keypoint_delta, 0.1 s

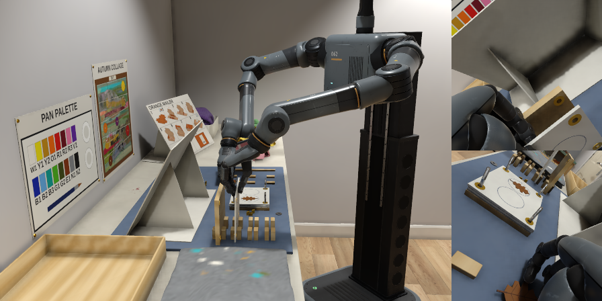R 5 542 1576, -1 100 0, -22 0 -98, 18, tips 17 21 108, 26 68 109, 6 44 73, -13 40 64. L 22 413 1145, -1 100 0, 100 1 -10, 0, tips 16 -39 123, 24 -53 124, 6 -53 124, -13 -53 122. Base. Camera 557, -1 26 97, 100 2 0

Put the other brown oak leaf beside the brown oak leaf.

R500501500499499497501499505t500500500i500499500m500500500r500500500 L499479499501499501501499501t506465480i498519490m500510494r501507497 B500500500
